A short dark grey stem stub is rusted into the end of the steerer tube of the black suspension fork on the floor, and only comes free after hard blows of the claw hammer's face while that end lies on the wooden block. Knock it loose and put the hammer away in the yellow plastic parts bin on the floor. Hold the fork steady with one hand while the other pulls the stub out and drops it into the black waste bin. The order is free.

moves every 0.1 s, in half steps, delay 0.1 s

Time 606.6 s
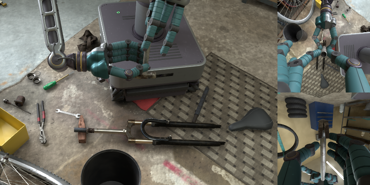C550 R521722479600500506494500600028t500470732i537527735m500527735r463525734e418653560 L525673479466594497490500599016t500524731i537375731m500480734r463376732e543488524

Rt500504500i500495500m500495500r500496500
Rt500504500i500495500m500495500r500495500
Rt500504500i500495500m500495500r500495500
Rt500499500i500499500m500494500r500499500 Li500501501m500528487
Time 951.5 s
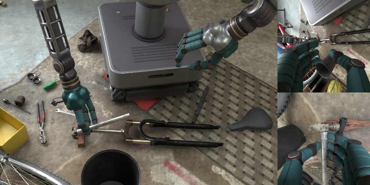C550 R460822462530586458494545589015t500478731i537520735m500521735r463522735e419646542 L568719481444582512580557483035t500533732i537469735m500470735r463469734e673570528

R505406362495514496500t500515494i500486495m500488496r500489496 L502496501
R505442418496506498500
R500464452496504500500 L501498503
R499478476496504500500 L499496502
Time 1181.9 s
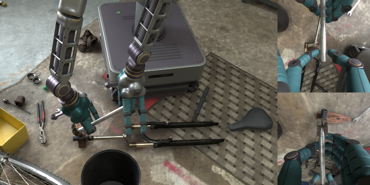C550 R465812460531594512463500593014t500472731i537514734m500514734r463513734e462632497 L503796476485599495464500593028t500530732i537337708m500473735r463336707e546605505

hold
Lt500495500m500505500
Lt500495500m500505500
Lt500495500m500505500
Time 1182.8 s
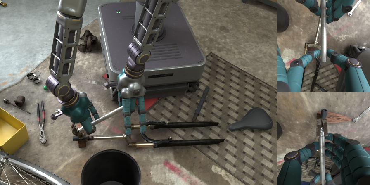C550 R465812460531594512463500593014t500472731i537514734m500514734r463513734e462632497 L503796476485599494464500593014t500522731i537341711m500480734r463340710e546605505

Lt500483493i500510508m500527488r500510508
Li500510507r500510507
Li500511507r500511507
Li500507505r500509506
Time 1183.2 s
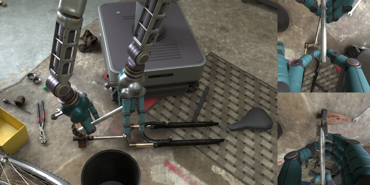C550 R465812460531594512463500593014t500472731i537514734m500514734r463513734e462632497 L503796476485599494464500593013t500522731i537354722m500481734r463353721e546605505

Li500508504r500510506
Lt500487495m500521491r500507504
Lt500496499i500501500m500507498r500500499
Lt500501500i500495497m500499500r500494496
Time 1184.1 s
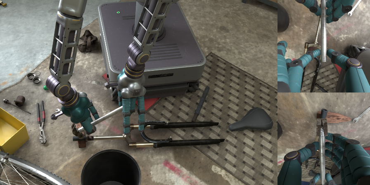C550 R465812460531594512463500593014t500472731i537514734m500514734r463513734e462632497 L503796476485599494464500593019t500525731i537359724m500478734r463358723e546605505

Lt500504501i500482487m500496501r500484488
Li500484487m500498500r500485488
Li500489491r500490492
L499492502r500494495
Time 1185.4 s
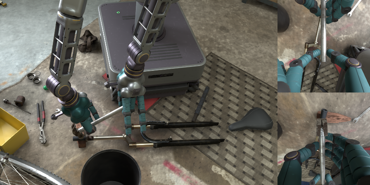C550 R465812460531594512463500593014t500472731i537514734m500514734r463513734e462632497 L503795476485599494464500593017t500523732i537337708m500478734r463338708e545604505

Li500510508m500527488r500510508
Lt500483493i500510508r500510508
Li500510507r500510507
Li500511507r500511507
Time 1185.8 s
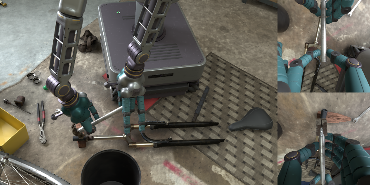C550 R465812460531594512463500593014t500472731i537514734m500514734r463513734e462632497 L503795476485599494464500593015t500522731i537350718m500479733r463349718e545604505

Li500511507r500511507
Lt500491497i500501501m500514495r500502501
Lt500501500i500494496m500501500r500493496
Li500492495m500499500
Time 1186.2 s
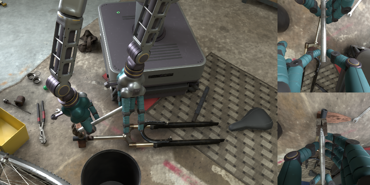C550 R465812460531594512463500593014t500472731i537514734m500514734r463513734e462632497 L503795476485599494464500593015t500522731i537359724m500479734r463359724e545604505

Lt500502500m500499500
Lt500502500m500498500r500499499
Ri500489495m500489496 Lt500502500m500498500
Lt500502499m500498499
Lt500502500i500498499r500498498
Lt500503500i500492494m500498500r500492494
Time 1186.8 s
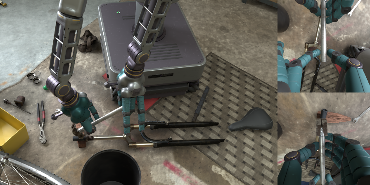C550 R465812460531594512463500593014t500472731i537514734m500514734r463513734e462632497 L503795476485599494464500593022t500526731i537352719m500476734r463351719e545604505

Li500489491m500498501r500488491
L500494500t500503501i500493494r500489491
L500492500i500494494r500493494
Lt500496501i500490491m500504501r500495496
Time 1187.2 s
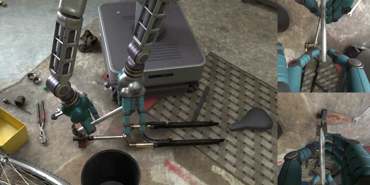C550 R465812460531594512463500593014t500471731i537514734m500513734r463513734e462632497 L503795476485599494464500593027t500529731i537346715m500474734r463340711e545604505

L499494502m500504500
Lt500495500m500505500
Lt500494500m500506500
Lt500499500m500501500
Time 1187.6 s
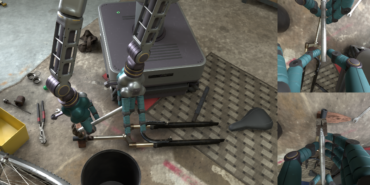C550 R465812460531594512463500593014t500471731i537514734m500513734r463513734e462632497 L503794476485599494464500593021t500526732i537341711m500477735r463337708e545603505

Lt500493497i500498498m500511496r500501501
Lt500486494i500502502m500522490r500506505
Lt500481492i500508506m500529487r500511509
Li500510507r500512509
Lt500481493i500510507m500528488r500510508
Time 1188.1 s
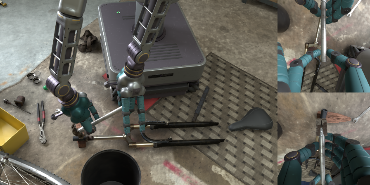C550 R465812460531594512463500593014t500471731i537514734m500513734r463513734e462632497 L503795476485599494464500593016t500523731i537348717m500479734r463345714e545603505

Li500504503r500510507
Li500499499r500511507
Lt500482493i500497498r500507505
Li500498499r500508505
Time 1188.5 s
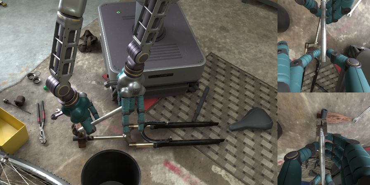C550 R465812460531594512463500593014t500471731i537514734m500513734r463513734e462632497 L503795476485599494464500593015t500522732i537360726m500479734r463358724e545603505

R499488502498500504500 L502496501498500504500
R498480499496500509500 L503496503497500507500r500501501
R496466498493500517500 L505496504493500517500i500499499r500501500
R495450496490500524500 L507498505490500524500
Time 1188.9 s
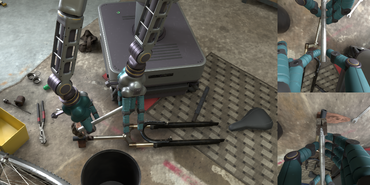C550 R464811460528595511464500593014t500471731i537514734m500513734r463512734e463629494 L503794476482598493464500593015t500522731i537358724m500479734r463362727e546603505

R498438499490498530500 L508500506490500530500i500501500r500500499e575522485
R503432499488498534500 L510500506488500534500i500504502r500503502e599536486
R506426502490498535500 L508500506488500534500i500505503r500506503e616548491
R507430505492500531500 L506500507488500534500i500507504e620558502
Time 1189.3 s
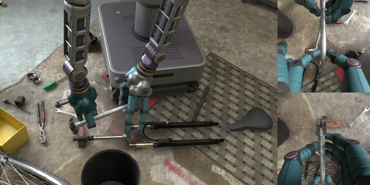C550 R463801459507600501464502593014t500471731i537514734m500513734r463513734e467607481 L504795477462592485464500593015t500522731i537361725m500479734r463364727e557605502

R509442504494500526500 L504500506490500530500i500506503r500503501e608560510
R508456506496500520500 L502500505492500525500r500503501
R507472505499498513500 L500500504494500515500i500504501r500503501
L497496501497498507500i500504502r500504501
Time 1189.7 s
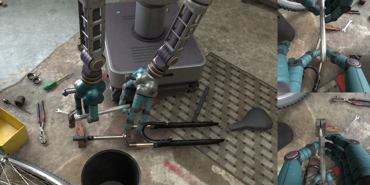C550 R463791459488599495464501593014t500471731i537513733m500513734r463513735e476594476 L504795477447582480465500593015t500522731i537368729m500479734r463371730e575614503

R503492503502500501500 L497496501i500505502r500504501
Li500506502r500503501
hold
R504498502t500509497i500495498m500494498r500494498
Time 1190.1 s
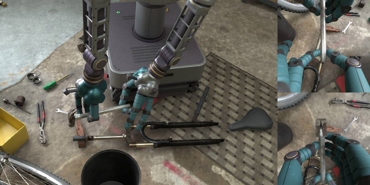C550 R463790460487599495464500593014t500471731i537513733m500513734r463513735e481593475 L504795477445581478463500593015t500522731i537374732m500479734r463375732e578616504

Rt500501500i500499500m500499500r500499500
Rt500499500i500501500m500501500r500501500 L498496499
Rt500499500i500501500m500501500r500502500
Rt500499499i500502499m500502499r500502499
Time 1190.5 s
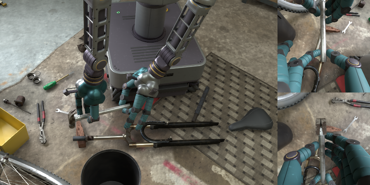C550 R463791460487599496463499593019t500468733i537515734m500516735r463515736e482594475 L504795477445581478464500593015t500522731i537376732m500479734r463376732e578616504

Rt500498499i500504499m500503499r500502499
R499496502t500492500i500514501m500515500r500514500
Rt500493500i500514501r500515500 Lt500484493i500501501m500526489
Rt500496500 Lt500486494m500523490r500501501
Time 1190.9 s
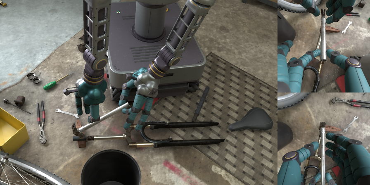C550 R463790460487599496463500593029t500465732i537523734m500523734r463522735e481594475 L504795477445581478464500593015t500522731i537376732m500479734r463376732e578616504

Rt500501500m500505500 Lt500491496i500503502m500515494r500503501
Rt500503500i500502500 Lt500493497i500502501m500513495r500502501
Rt500504500m500501500 Lr500501500
Li500499499r500499499
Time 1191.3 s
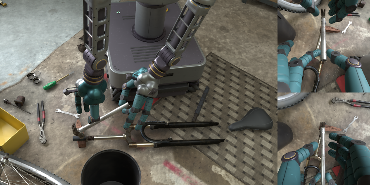C550 R463790460487599496463500593037t500465732i537530734m500530734r463531735e481594475 L504795477445581478464500593016t500523731i537378733m500479734r463378733e578616504

hold
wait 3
R501498503
R501500503
hold
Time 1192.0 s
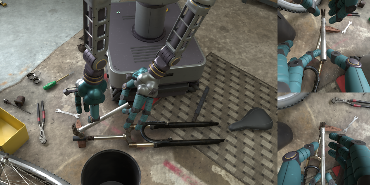C550 R463791460487599496463500593036t500467732i537531734m500530734r463531735e481594475 L504795477445581478464500593016t500523731i537377732m500479734r463377732e578616504

hold
hold
R498506499502500494500
R496518498505500487500
R494534500509500478500
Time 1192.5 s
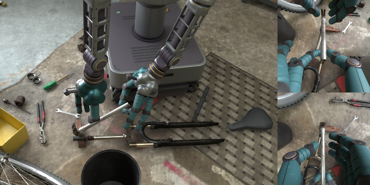C550 R464792460489599496463499593036t500467732i537531734m500530734r463531735e481595475 L504795477445581478464500593016t500523731i537377732m500479734r463377732e578616504

R492542499510500471500 L499496502
R493550501511500468500
R494550500509500467500
R499548502508500469500 L500496500
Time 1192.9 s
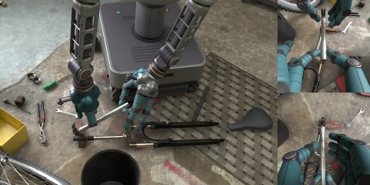C550 R463800459506600504463498593036t500467732i537531734m500530734r463531735e474606480 L504795477446581478464500593016t500523731i537377732m500479734r463377732e578616504

R501542503507500473500
R503534503505502478500
R503526503501502483500
R501516503498502488500
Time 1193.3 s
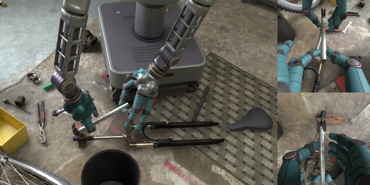C550 R464809460526596513463498593036t500467732i537531734m500530734r463531735e466625491 L504795477446581478464500593016t500523731i537377732m500479734r463377732e578616504

R501508503
hold
R502498501498500499500
hold
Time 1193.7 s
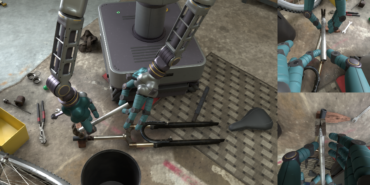C550 R465812460531594513463499593036t500466732i537531734m500530734r463531735e463632497 L504795477445581478464500593016t500523731i537377732m500479734r463377732e578616504

Rt500502500i500498500m500498500r500497500
Rt500504500i500495500m500496500r500494500
Rt500504500m500495500
Rt500504500i500495500m500496500r500494500
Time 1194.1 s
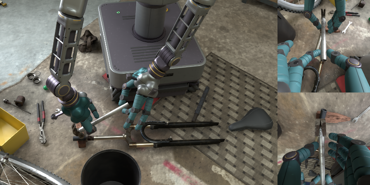C550 R465812460531594513463500593033t500468732i537529734m500529734r463529735e463632497 L504795477445581478464500593016t500523731i537377732m500479734r463377732e578616504

Rt500499500i500495500m500495500r500494500
Rm500496500r500494500
Ri500495500m500496500r500494500
Ri500495500m500495500r500494500
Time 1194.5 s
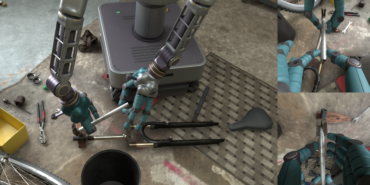C550 R465812460531594513463500593027t500469732i537523734m500523734r463521735e463632497 L504795477445581478464500593016t500523731i537377732m500479734r463377732e578616504

Rr500494500
Ri500495500m500495500r500494500
Ri500495500m500495500r500494500
Ri500495500m500495500r500494500
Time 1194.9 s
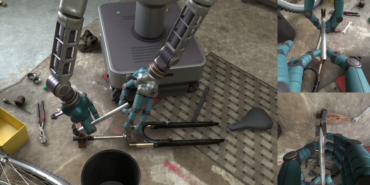C550 R465812460531594513463500593023t500468732i537518734m500519734r463514735e463632497 L504795477445581478464500593016t500523731i537377732m500479734r463377732e578616504

Ri500495500m500495500r500498499
Ri500495500m500495500
Ri500495500m500495500r500500499
Rt500504499i500499499m500499499r500496499 Lt500490496i500499500m500515494r500498500
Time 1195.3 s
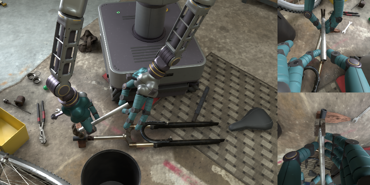C550 R465812460531594513463500593017t500467732i537513735m500513735r463512735e463632497 L504795477445581478464500593016t500523731i537377732m500479734r463377732e578616504

Rt500511497i500496498m500497498r500493498 Lt500488496m500518493
Rt500518493i500493496m500494496r500490496 Lt500486495m500521491r500499500
Rt500519493i500491496m500492496r500489496 Lt500485494m500524490
Ri500490496m500491497r500489496 Lt500490496i500502501m500517493r500502501
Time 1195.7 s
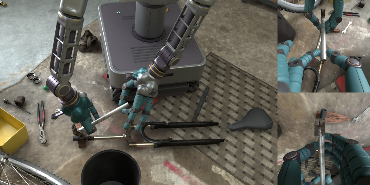C550 R465812460531594513463500593014t500470731i537512734m500512734r463510735e463632497 L504795477445581478464500593015t500522731i537376732m500479734r463375732e578616504

Rm500491497 Lt500493498m500512496
Li500501500
hold
Lt500492497i500499499r500499500
hold
hold
R498490499
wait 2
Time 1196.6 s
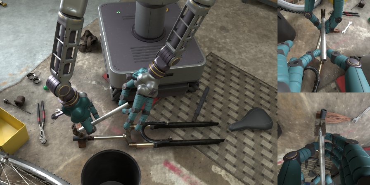C550 R465812460531594513463500593013t500470731i537512734m500511734r463509735e463632497 L504795477445581478464500593016t500523732i537376732m500479734r463376733e578616504

Lt500491497m500514495r500500499
Lt500492497m500513495
hold
Lt500496499m500506498
Lt500499500m500501500r500500501
Lt500501500m500499500
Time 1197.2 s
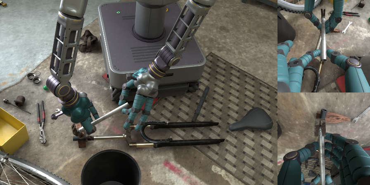C550 R465812460531594513463500593013t500470731i537512734m500511734r463509735e463632497 L504795477445581478464500593016t500523732i537376732m500479734r463376732e578616504

Lt500502500m500499500
Lt500503500m500497500
Lt500506500i500488495m500495500r500489494
Li500478488r500478488
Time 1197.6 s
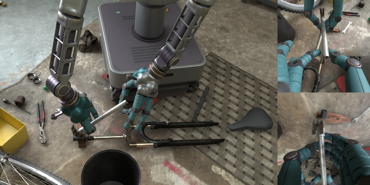C550 R464812460531594512463500593011t500472730i537511734m500511734r463508734e463632497 L504795477445581479464500593019t500525732i537376732m500477734r463376733e578616504

Ri500490496m500491496r500491496 Li500478488m500497500r500475486
Li500479486r500477485
Li500483488r500483487
L498496499502500494500i500485489r500487489
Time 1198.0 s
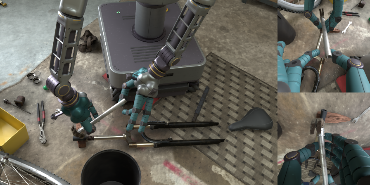C550 R465812460531594512463500593010t500472730i537511734m500511734r463508734e463632497 L504795477445581478464500593028t500529732i537353720m500473734r463351719e578616504

L496494498508500481500i500489492r500491492
L493490497511500472500i500494495
L493488497511502468500r500497498
L494492500512502466500i500499499
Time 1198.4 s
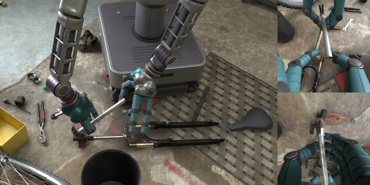C550 R465812460531594512463500593010t500472730i537510734m500510734r463508734e463632497 L504795477453587482463500593028t500530732i537336707m500473734r463337708e569611502

L492492499512500466500i500495496
L490492498512500466500
L490492498512502466500i500498498
L494492500509502473500
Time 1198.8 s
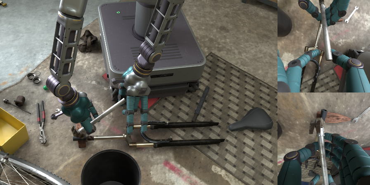C550 R465812460531594512463500593010t500472730i537510734m500510733r463507734e463632497 L503794477473596490463499593028t500530732i537336707m500473734r463336707e552604503

L498494499
L500496500500500496500
hold
Lt500495500m500505500
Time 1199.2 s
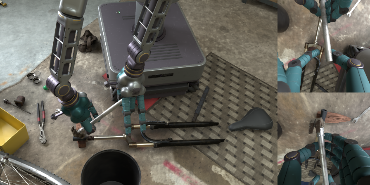C550 R465812460531594512463500593009t500473730i537510734m500510733r463506734e463632497 L503794477485599495464500593028t500530732i537336707m500473734r463336707e546603505

Lt500499500
hold
Lt500502500m500505500
Lt500501500m500505500
